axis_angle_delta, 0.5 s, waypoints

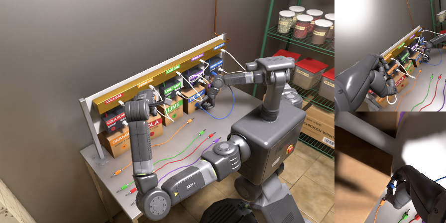R 545 -168 43, 22 84 -49, -1 -50 -86, 2, tips 17 35 106, 18 58 108, 6 45 63, -10 43 56, -22 41 51. L 334 316 457, 21 -42 -88, -78 47 -41, 18, tips 17 -24 106, 17 -70 108, 6 -43 74, -10 -40 66, -22 -39 59. Base. Camera -347 760 1103, 61 -46 -64, -64 -77 -6

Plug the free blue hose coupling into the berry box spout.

right position: 1.6 0.1 0.5; rotation: 0.17 -0.99 -0.04 0.6; gripper: 0.0; thumb: 0.4 2.5 -1.8; index: 0.6 -2.6 -2.0; middle: 0.0 0.0 0.0; ring: 0.0 0.0 0.0; little: 0.0 0.0 0.0
left position: -0.1 0.0 0.0; gripper: 1.8; thumb: -0.1 0.1 0.0; index: 0.0 0.0 0.0; middle: 0.0 0.0 -0.1; ring: 0.0 0.0 0.0; little: 0.0 0.0 0.0
base: 0.0 0.0 0.0
